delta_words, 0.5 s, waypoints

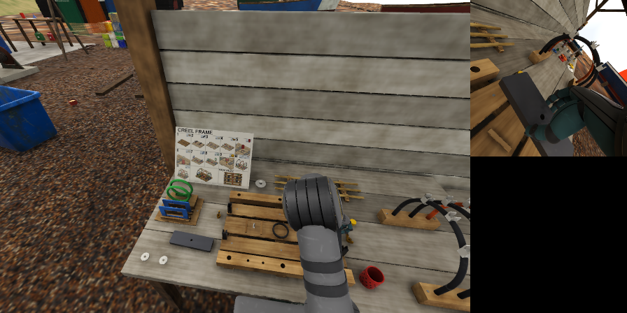R 378 683 378, 0 100 0, 99 0 -14, 47, tips 24 9 104, 21 70 105, 3 67 105. Base. Camera 812, 0 65 76, 100 0 0

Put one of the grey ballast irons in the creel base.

R left 69 down 33 away 29 tipaway 0 close 15t496554474i496462487m501483494 B500501500
